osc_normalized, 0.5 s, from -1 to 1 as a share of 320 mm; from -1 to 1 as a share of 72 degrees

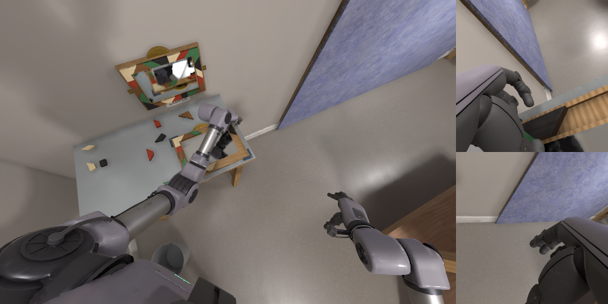R 396 -305 140, 0 0 -100, 100 0 0, 96, tips 15 -12 123, 26 105 124, 5 106 125, -16 106 122, -40 102 103. L 626 201 33, 1 0 -100, -88 47 -1, 28, tips 15 -17 108, 23 -75 110, 5 -44 68, -11 -40 62, -27 -38 56. Base. Head 25 67. Camera 212 25 757, 35 17 -92, 42 -91 0

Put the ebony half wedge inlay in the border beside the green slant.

[0.000, 0.000, 0.000, 0.000, 0.000, 0.000, -1.00, 0.000, 0.000, 0.000, 0.000, 0.000, 0.000, 0.000, 0.000, 0.000, 0.000, 0.000, 0.000, 0.000, 0.000, 0.000, 0.004, 0.005, 0.010, 0.005, -0.001, 0.000, 0.45, 0.000, 0.000, 0.000, -0.001, 0.004, 0.000, 0.000, 0.001, 0.013, 0.001, 0.001, 0.005, -0.001, 0.000, 0.003, 0.000, 0.000, 0.000, 0.000, 0.000]
